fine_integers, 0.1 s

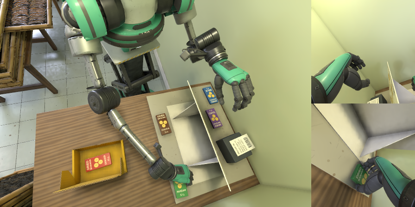R 684 -155 866, 38 -14 -91, 37 93 1, 53, tips 15 14 124, 20 82 125, 4 82 125, -13 76 121, -28 78 109. L 540 42 1223, 70 -11 -71, -70 12 -71, 42, tips 14 -19 124, 21 -75 125, 4 -75 125, -12 -76 122, -27 -78 109. Base. Camera 537 -296 1606, -28 32 -91, 55 83 12
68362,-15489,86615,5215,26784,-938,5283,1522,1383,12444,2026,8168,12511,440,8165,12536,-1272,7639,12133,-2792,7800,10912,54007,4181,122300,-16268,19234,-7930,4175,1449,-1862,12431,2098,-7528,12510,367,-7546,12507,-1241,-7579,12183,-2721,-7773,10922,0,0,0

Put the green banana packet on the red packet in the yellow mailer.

68315,-15695,86373,5194,26843,-1072,3693,1522,2583,12344,2122,7357,12507,440,7786,12539,-1269,7661,12134,-2797,7780,10913,54082,4172,122267,-16270,19238,-7921,4158,1436,-1870,12429,2094,-7534,12508,363,-7551,12503,-1244,-7563,12181,-2725,-7755,10923,-3,-2,-2
